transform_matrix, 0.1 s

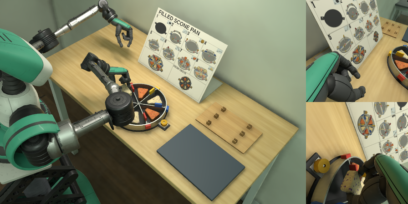R 493 53 934, 16 -52 -84, 95 31 -1, 21, tips 15 20 124, 15 69 126, 7 43 69, -10 41 62, -22 40 56. L 616 283 983, -31 -60 -74, -90 44 2, 9, tips 15 -30 124, 16 -64 125, 6 -43 74, -10 -40 66, -21 -39 60. Base. Camera 64 -899 2002, 35 57 -75, 86 -51 1
right matrix: -0.265 0.951 0.158 0.493 0.796 0.308 -0.520 0.053 -0.544 -0.012 -0.839 0.934; gripper: 0.021; thumb: 0.015 0.020 0.124; index: 0.015 0.069 0.126; middle: 0.007 0.043 0.069; ring: -0.010 0.041 0.062; little: -0.022 0.040 0.056
left matrix: -0.307 -0.900 -0.310 0.616 -0.668 0.435 -0.603 0.283 0.678 0.022 -0.735 0.983; gripper: 0.009; thumb: 0.015 -0.030 0.124; index: 0.016 -0.064 0.125; middle: 0.006 -0.043 0.074; ring: -0.010 -0.040 0.066; little: -0.021 -0.039 0.060
base: 0.000 0.000 0.000

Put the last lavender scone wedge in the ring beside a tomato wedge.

right matrix: -0.266 0.950 0.161 0.492 0.797 0.311 -0.518 0.054 -0.542 -0.010 -0.840 0.929; gripper: 0.007; thumb: 0.015 0.024 0.124; index: 0.015 0.065 0.125; little: -0.021 0.040 0.056
left matrix: -0.307 -0.900 -0.310 0.616 -0.669 0.435 -0.603 0.283 0.678 0.022 -0.735 0.983; thumb: 0.016 -0.029 0.124; middle: 0.006 -0.044 0.074
